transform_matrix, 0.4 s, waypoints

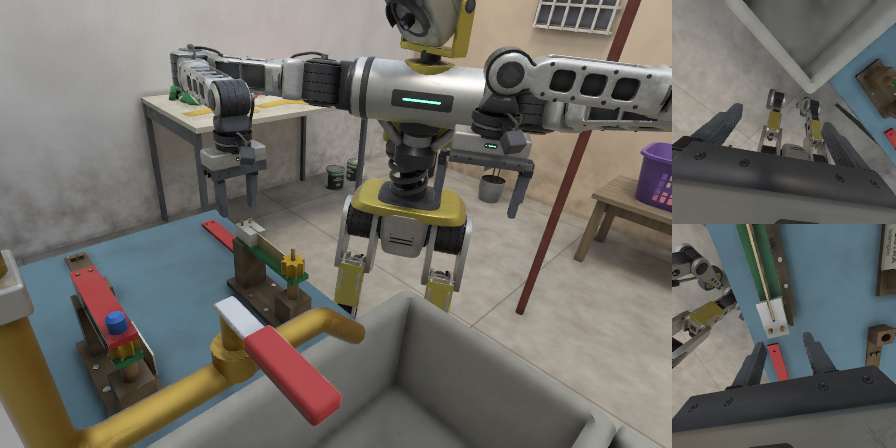R 295 -313 190, 0 1 -100, 84 -55 0, 52. L 294 121 278, 0 0 -100, 0 -100 0, 110. Base. Camera 942 42 568, -85 -20 -49, -26 96 6
right matrix: 0.547 0.837 0.002 0.295 0.837 -0.547 0.009 -0.313 0.008 -0.003 -1.000 0.190; gripper: 0.052
left matrix: 1.000 0.000 -0.001 0.294 0.000 -1.000 -0.001 0.121 -0.001 0.001 -1.000 0.278; gripper: 0.110
base: 0.000 0.000 0.000

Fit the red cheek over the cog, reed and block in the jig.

right matrix: 0.541 0.841 -0.001 0.228 0.841 -0.541 0.000 -0.380 0.000 -0.001 -1.000 0.128; gripper: 0.066
left matrix: 1.000 0.000 0.000 0.294 0.000 -1.000 0.000 0.121 0.000 0.000 -1.000 0.278
